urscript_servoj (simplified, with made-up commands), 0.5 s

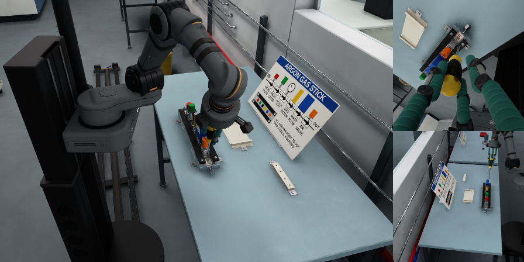R joints -24 75 29 91 -19 105 83, 426 -94 239, -8 49 -87, 13 -86 -50, 37. Torso joints 787. Base. Camera 384 -911 846, -1 81 -59, 100 1 0
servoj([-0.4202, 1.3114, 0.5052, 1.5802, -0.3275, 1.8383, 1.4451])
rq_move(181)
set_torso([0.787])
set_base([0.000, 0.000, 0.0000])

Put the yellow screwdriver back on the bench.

servoj([-0.4999, 1.3962, 0.6203, 1.6521, -0.2056, 1.5697, 1.5073])
rq_move(198)
